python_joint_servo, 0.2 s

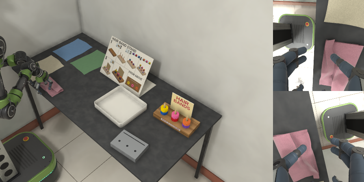R joints -33 -20 122 -23 -75 -139, 341 -91 841, -8 1 -100, -99 13 9, 56, tips 0 -37 146, 12 36 147, -12 36 146. L joints -39 -14 118 -20 -75 -143, 354 40 841, -9 0 -100, 99 -3 -9, 55, tips 0 37 145, 12 -35 146, -12 -36 147. Torso joints 658. Base. Camera -278 -1570 2214, 53 50 -69, 69 -73 0
right.servo_j([-0.581, -0.348, 2.130, -0.402, -1.316, -2.419])
right.gripper.move(0.056)
right.move_thumb(0.000, -0.037, 0.146)
right.move_index(0.012, 0.036, 0.147)
right.move_middle(-0.012, 0.036, 0.146)
left.servo_j([-0.673, -0.247, 2.053, -0.356, -1.315, -2.499])
left.gripper.move(0.055)
left.move_thumb(0.000, 0.037, 0.145)
left.move_index(0.012, -0.035, 0.146)
left.move_middle(-0.012, -0.036, 0.147)
torso.move(0.658)
base.move(0.000, 0.000, 0.000)

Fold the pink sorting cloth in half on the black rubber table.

right.servo_j([-0.518, -0.286, 2.109, -0.384, -1.295, -2.499])
left.servo_j([-0.622, -0.193, 2.031, -0.350, -1.291, -2.550])
left.move_middle(-0.012, -0.035, 0.147)
